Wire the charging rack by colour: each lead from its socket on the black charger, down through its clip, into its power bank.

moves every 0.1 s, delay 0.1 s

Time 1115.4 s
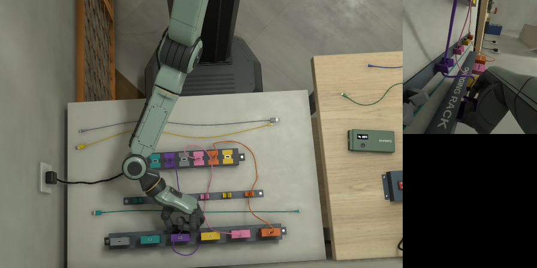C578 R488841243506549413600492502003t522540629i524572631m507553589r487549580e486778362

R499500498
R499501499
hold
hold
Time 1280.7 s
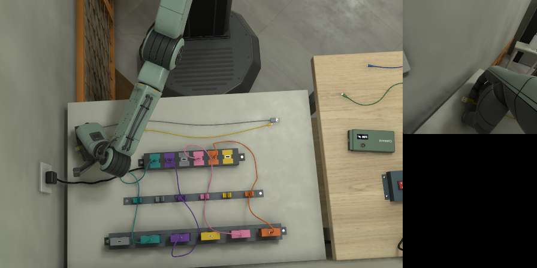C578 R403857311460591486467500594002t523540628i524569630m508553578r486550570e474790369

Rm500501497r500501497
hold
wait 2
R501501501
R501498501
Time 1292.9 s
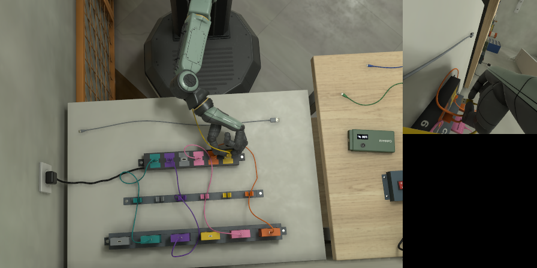C578 R522839301506536407600498506001t522541629i524569632m508554576r486552568e503821435

hold
hold
hold
hold
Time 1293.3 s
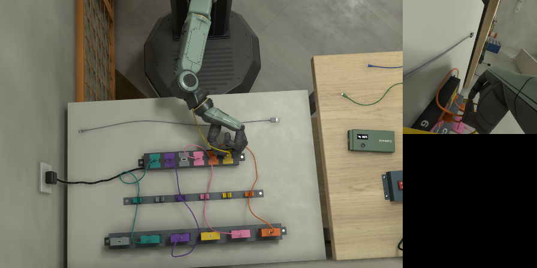C578 R522839301506536407600498506001t522541629i524569632m508554576r486552568e503821435

hold
R499503500503501498500
R499506501505502496500
R500508502507502496500
R500510502507502496500
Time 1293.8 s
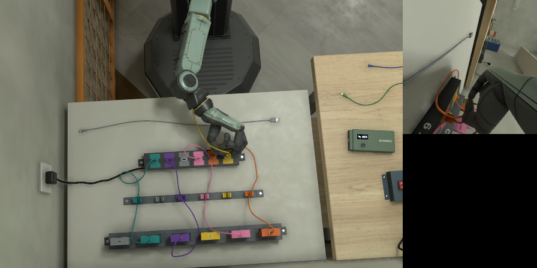C578 R522841302506542409600494503001t522541629i524569632m508554576r486552568e503821435

R500508501505501496500
R499505500t501506497i501493496
R499503499t502507497i502492496
Rt502508496i502491495
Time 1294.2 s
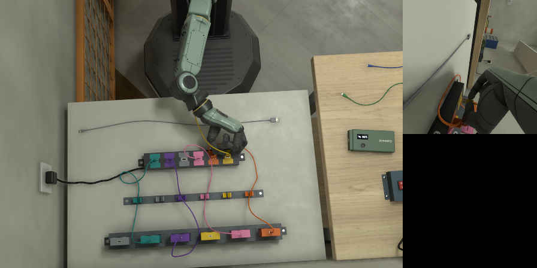C578 R522844302506546411600490502001t521541629i524569632m508554576r486552568e503821434

R500501500t502509496i502490495m500500499
Rt501510495
Ri502489494
hold
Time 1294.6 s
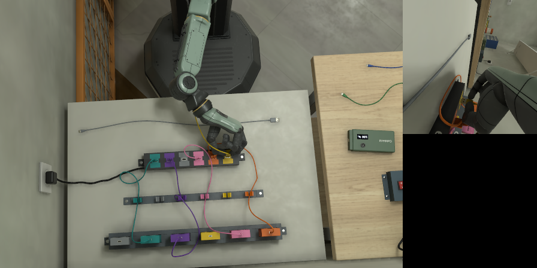C578 R522844302506546411600490502001t522541629i525569632m508554576r486552568e503821434

hold
R500501499500500499500
R500502499
R500503500
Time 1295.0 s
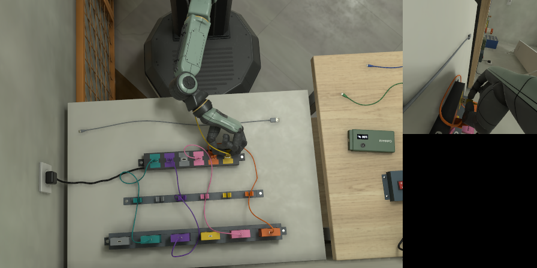C578 R522844302507546411599490502001t522541629i525568632m508554576r486552568e503821434

R500503500
R500503500
hold
R500502500500499499500
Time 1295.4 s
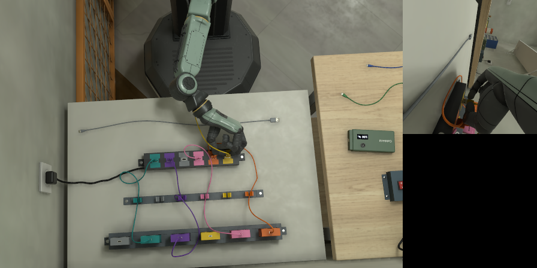C578 R522845302507545411599490502001t520541629i525568632m508554576r486552568e503821434

hold
hold
hold
hold
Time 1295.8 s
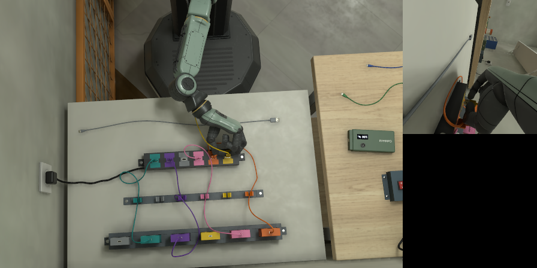C578 R522846302508545411599489503001t520541629i525568632m508554576r486552568e503821434

hold
R500498499
R500497499
R500496500t503509496i501491495
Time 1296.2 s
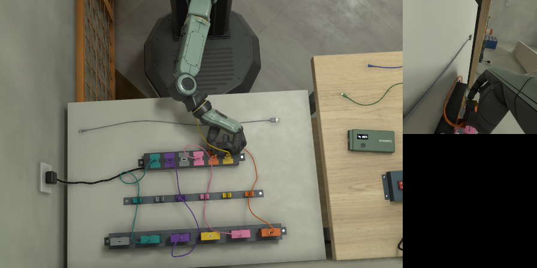C578 R522845302508546411599489503000t520541629i525568632m508554576r486552568e503821434

R500495500t502506498i500494497
Rt502505498
Rm500500501
hold
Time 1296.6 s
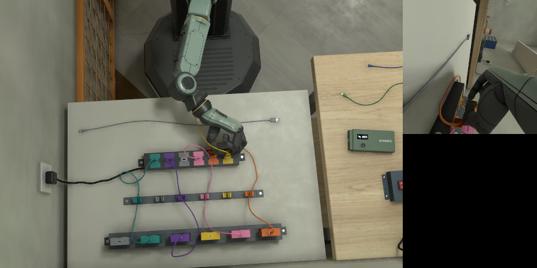C578 R522844302508545411599489503001t521541629i524568632m508554576r486552568e503821434

hold
hold
hold
hold
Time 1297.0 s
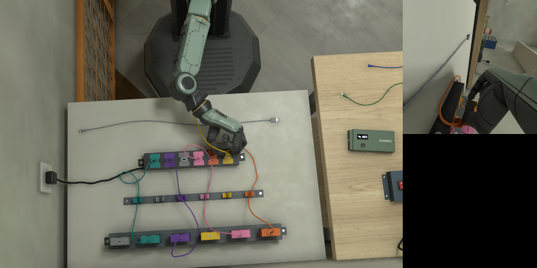C578 R522844302508545411599489503001t521541629i524568632m508554576r486552568e503821434

hold
R500500500501500502500
R500501500502500504500
R500502500504499507500
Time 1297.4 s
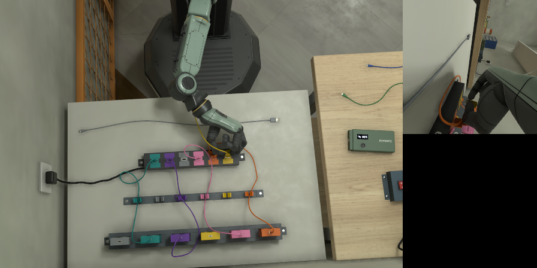C578 R522844302506547412600492503001t522541629i524568632m508554576r486552568e503821433

R500503500505498509500
R500503500505498508500
R501504500504499506500
R501503500503499504500
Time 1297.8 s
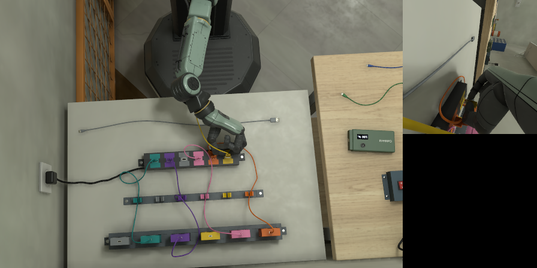C578 R522846302502553415600503505001t521541629i524567632m508554576r486552568e502820431

R500503500
hold
hold
hold
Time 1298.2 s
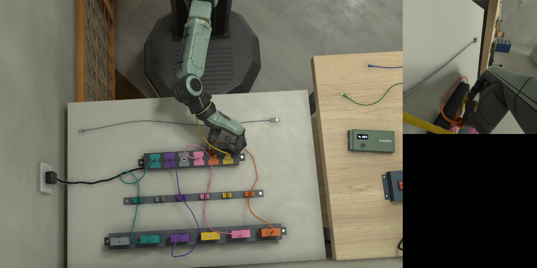C578 R522846302502554416600505506001t521541629i524567632m508554576r486552568e502820430

hold
hold
hold
R500501501
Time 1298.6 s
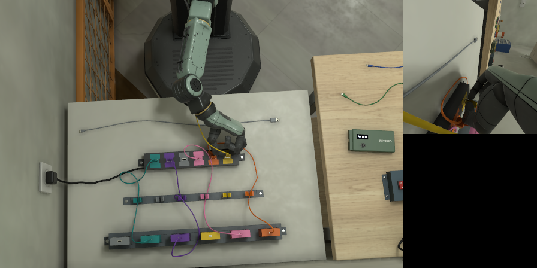C578 R522846302502554416600505506001t521541629i524567632m508554576r486552568e502820430

hold
R500500500
hold
hold
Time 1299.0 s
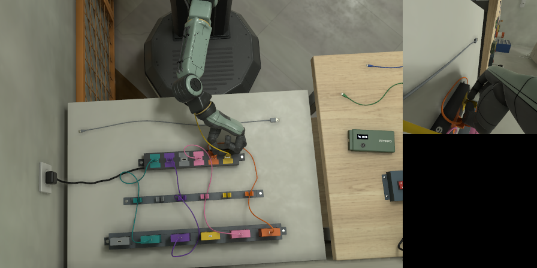C578 R522847303502554416600505506001t521541629i524567632m508554576r486552568e502820430

hold
hold
R500501499501500499500
hold
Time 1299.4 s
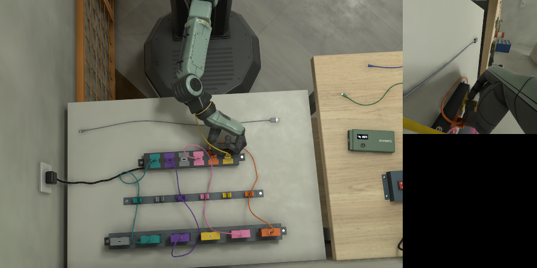C578 R522847303502555416600505506001t521541629i524567632m508554576r486552568e502820430

R500502499501500499500
R501503500
R500503500
R500503500t502507497
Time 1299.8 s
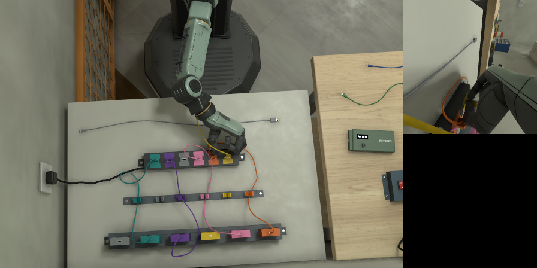C578 R522847302503556417600503505001t521541629i524567632m508554576r486552568e502820430

R500502500t502508497i501493496
R500502500t502509496i501492495
Rt503510496i502491495m500500499
Rt503511495i502490494
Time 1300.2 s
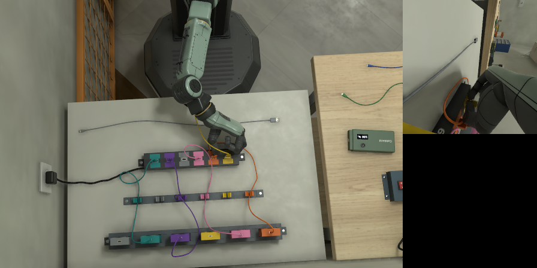C578 R522848302503555417600503506001t520541629i524567632m508554576r486552568e502820430

hold
hold
hold
R500501500
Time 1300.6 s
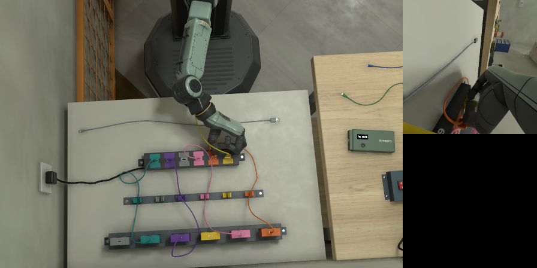C578 R522848302503555417600503505001t520541629i524567632m508554576r486552568e502820430

R500499500
R500497500
R500494500t503510495i502491495
R500491500t502507497i501493497
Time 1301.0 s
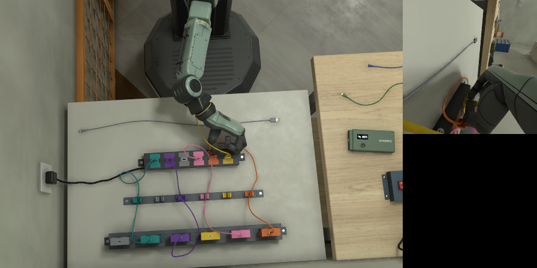C578 R522846303503556417600503505001t521541630i524567632m508554575r486552568e502820430

R501488500t501506497i501494497
R503485500t501506497m500500501
R504481500501501500500
R504479500501502499500
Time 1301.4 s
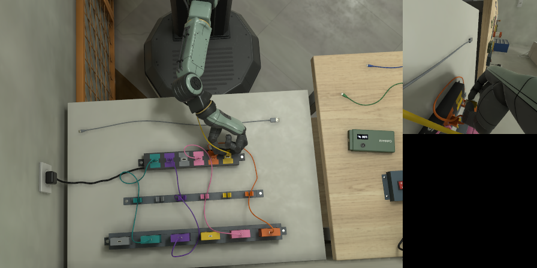C578 R523841303502556417600503505001t521541630i524567632m508554576r486552568e502820429

R507478499503505497500
R509477497505509494500
R511476494507514490500
R513477492509517488500
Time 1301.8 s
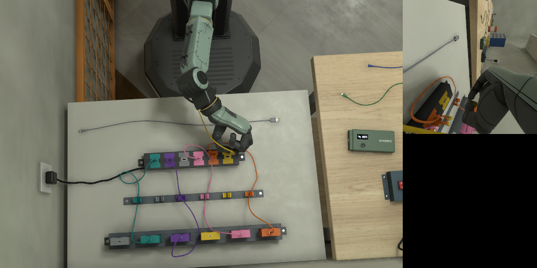C578 R526830301496562422599494491001t521541630i524567632m508554576r486552568e503820427

R514480492510518486500t501507497
R514482491509520484500t501508496i501493496
R515485490509520483500t502509496i502492496
R517489489509519483500i502491495
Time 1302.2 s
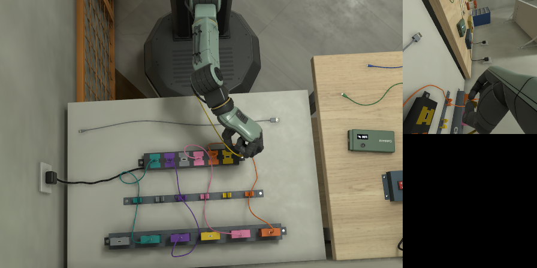C578 R532823298491573432591478464001t521541630i524567632m508554576r486552568e504820422

R518493488508519484500t502511495m500500499
R519496486508520484500i502490494
R520498486508520484500
R522499486507519485500i501490494
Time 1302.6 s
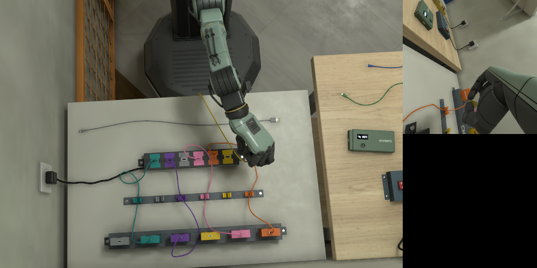C578 R541821292492585447564464433000t521541630i526567632m508554576r486552568e507819416

R523500486506519485500
R523500486505520484500
R521502486505521484500
R520504485504521484500
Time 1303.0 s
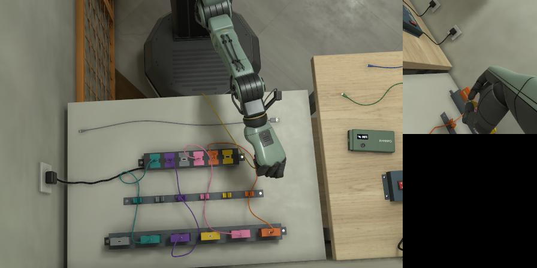C578 R550821287498590456536459416001t521540630i524567631m508554575r486552568e512817410

R519507485504521483500
R518510486504521483500
R516512486504521483500
R516515486503522484500
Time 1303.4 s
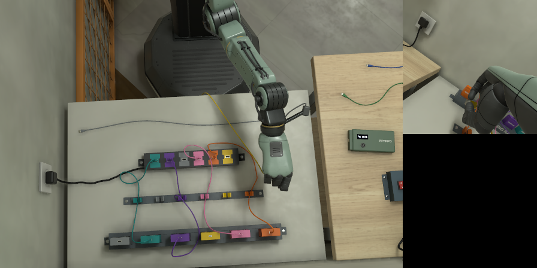C578 R558825281507592461496461408001t521540630i524567631m508554575r486552568e518814404

R516517487502522485500
R516517487502522486500
R516517488501522485500
R517518488500522485500
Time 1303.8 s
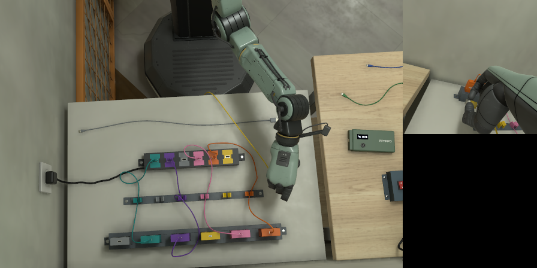C578 R566833274515590460458470415001t521540630i524567631m508554575r486552568e526810397

R515520489500522484500
R513520490500522483500
R511521491501521483500
R508521491501519484500
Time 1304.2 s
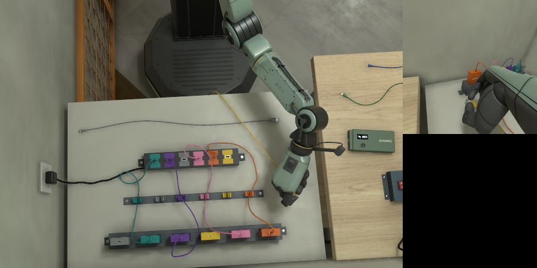C578 R573841269523586454426485435001t521540630i524567631m508554575r486552568e533804389

R505521492501515487500
R504518492501511490500
R504515492501506494500
R503513493501502498500t502512493i502491495
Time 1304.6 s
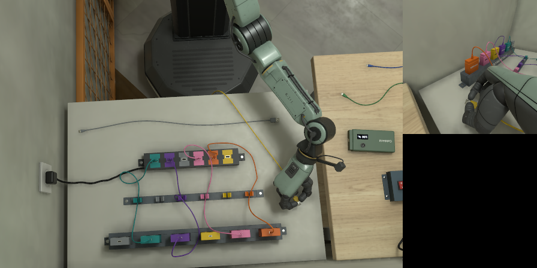C578 R575851265528581449412501452001t521540630i524567631m508554575r486552568e537799383

R503510495
R502508497t502511494i501492496
R501505498t502508496i501494497
R500503499t503507497i501495498
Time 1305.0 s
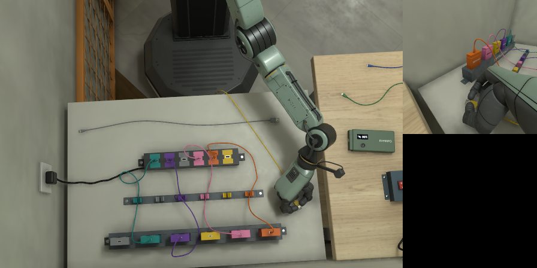C578 R576855263528581450412501452001t521541630i524567632m508554575r486552568e539797381

Rt502507497m500500501
hold
R500500500
hold
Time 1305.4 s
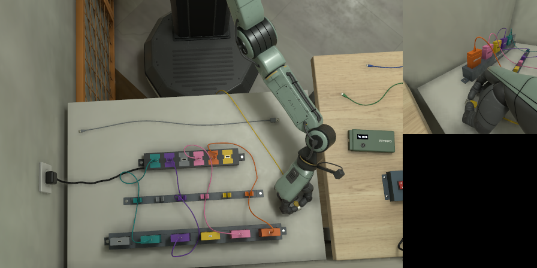C578 R576855263528582450412501452000t521541630i525567632m508554576r486552568e539797381

hold
hold
hold
hold
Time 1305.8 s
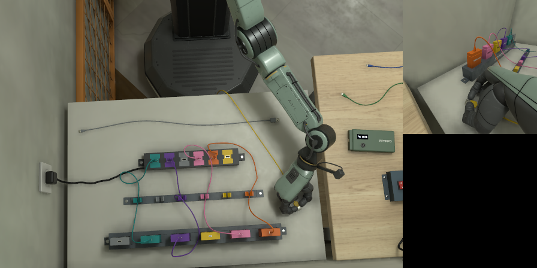C578 R576855263528582450412501452000t521541630i525567632m508554576r486552568e539797381

hold
hold
hold
hold
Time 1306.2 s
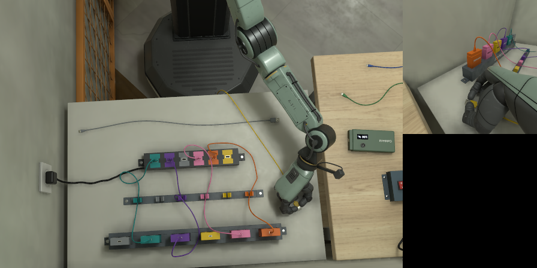C578 R576855263528582450412501452000t521541630i525567632m508554576r486552568e539797381

R500501500
R500503500
hold
hold
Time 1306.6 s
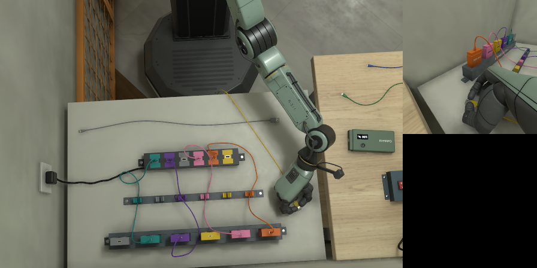C578 R576856263529582450412501452000t521541630i525567632m508554576r486552568e539797381

hold
Rt501503498i500497498
Rt499500500i500499500
Rt500499500i500501500
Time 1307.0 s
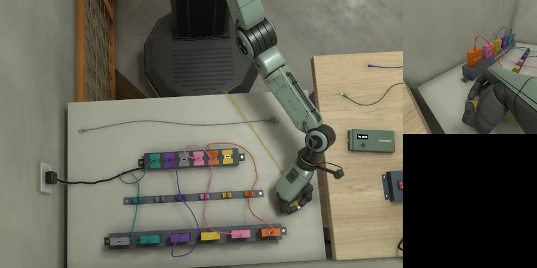C578 R576856263529582450412501452001t521541629i525567632m508554576r486552568e539797381

Rt500499500
Rt500498500i500502500
Rt500498500i500502500
Rt500495500i499506500m500499503r500499503
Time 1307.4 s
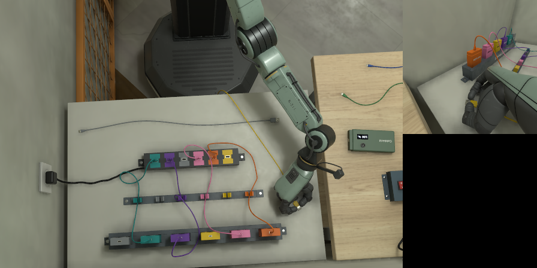C578 R576856263528582450412501452004t521539630i525569632m508554576r486552568e539797381

Rt501494500i499508499m500499507r500497507
Rt501496499m500500507r500497508
Rt501500500i499503499m500500507r500498508
Rt500502499m500500506
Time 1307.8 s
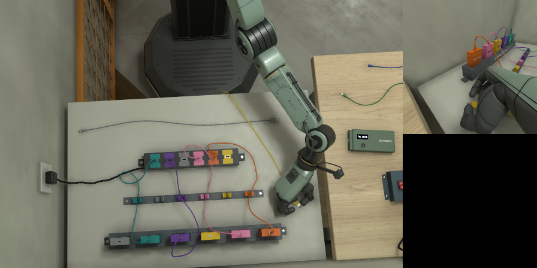C578 R576856263528582450412501452011t522535629i523577631m508553585r486548577e539797381

Rm500499505r500500503
Rm500500503r500500502
hold
R500499500m500500501
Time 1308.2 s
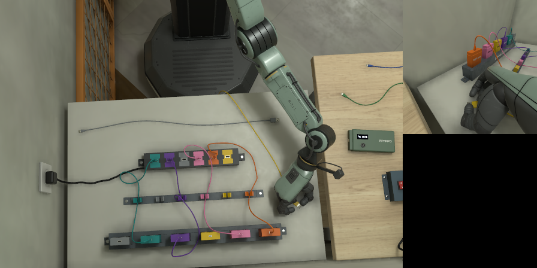C578 R576856263528582450412501452009t522536628i523577631m508552589r486548580e539797381

hold
R500498501
R500496502501500501500
R501494505504500503500
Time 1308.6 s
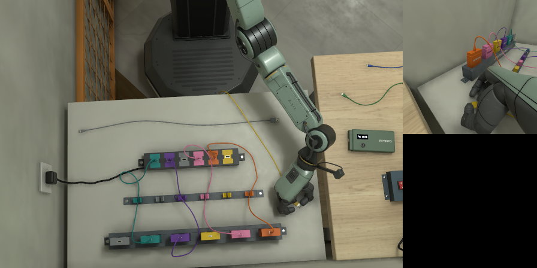C578 R576855264527583451412501452009t522536628i523577631m508552589r486548580e539797381

R502492509508499505500
R502492511509498506500
R501495510508499505500
R501498506506499504500
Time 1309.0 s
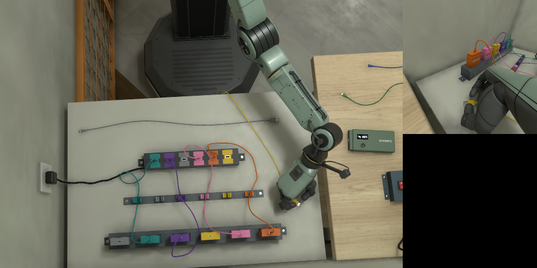C578 R577852268522590462413500451009t522536628i523577631m508552589r486548580e541795380

R501499502
R500500501501500500500
R499500500
hold
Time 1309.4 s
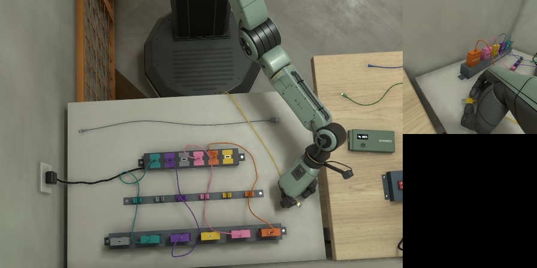C578 R577852269521591463413500450009t522536628i523577631m508552589r486548580e541795380

hold
R499500499500496500500
R498501499500491500500
R496503498500485500500
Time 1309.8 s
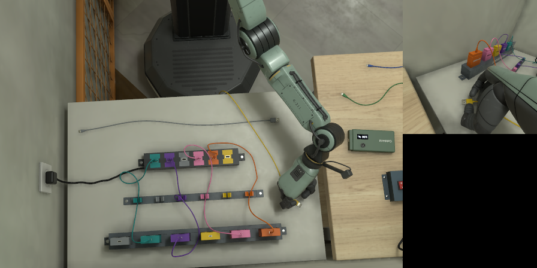C578 R577853269524591466418500442009t522536628i523577631m508552589r486548580e539797381

R496503496500480500500
R495503496500479500500
R495503497499480500500
R497504497499486499500
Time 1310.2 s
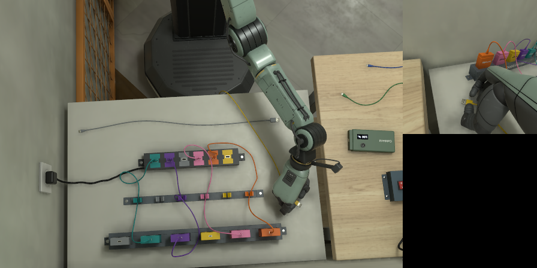C578 R575854267532591474437500422009t522536628i523577631m508552589r486548580e531802384

R498506499500493499500
R499508500500497500500
R500508500
R500506500500500500500
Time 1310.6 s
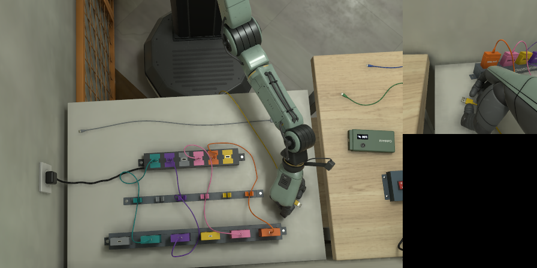C578 R575857267534591476443500418009t522536628i523576631m508552589r486548580e530803385

R500504500
hold
Rt500500501
hold
hold
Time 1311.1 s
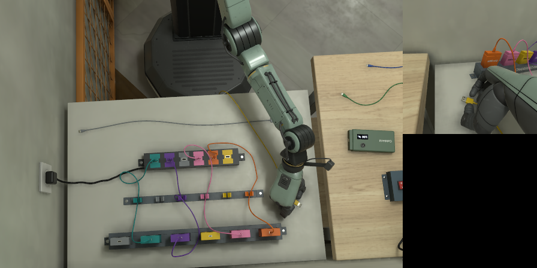C578 R575857267535591476443500418008t522537628i523576631m508552589r486548580e530803384

Rt500502501i500496500
Rt500504501i501495500
Ri501495500
Ri501495500
Ri500495500
Rt499501500i500498500
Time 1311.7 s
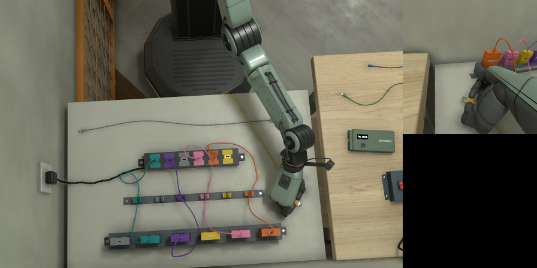C578 R575857267535591476443500418002t523540629i524570631m508552589r486548580e530803385

Rt500500499i500498498
Rt500503498i501496497m500500497r500500497
Rt500507497i501493496m500499496r500500496
hold
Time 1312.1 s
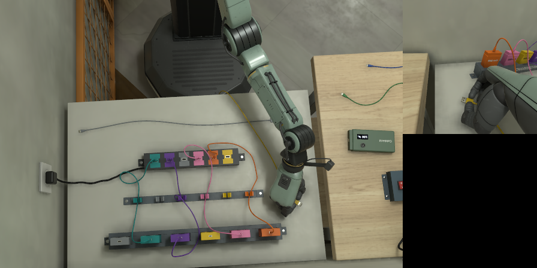C578 R575857267535591476443500418001t523540628i524569630m508552586r486548577e530803384

Rt500508497i501492496m500500496r500500497
Rm500500496r500500497
Rm500500496r500500497
Rm500500496r500501497
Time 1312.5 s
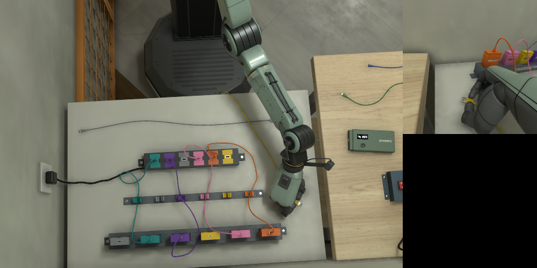C578 R575857267535591476443500418001t523540628i524569630m508552582r486549574e530803384

Rm500500496r500501497
hold
Rm500501497r500501497
hold
